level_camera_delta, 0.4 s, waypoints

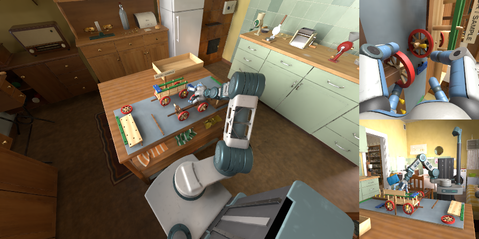R 107 602 738, -44 55 71, 40 -59 70, 96, tips 0 -68 157, 45 0 156, 0 47 157, -72 0 157. Base. Camera 1490, 0 79 62, 100 0 0

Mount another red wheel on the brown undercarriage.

R500500500500500500501t500499500i501500500m500501500r499500500
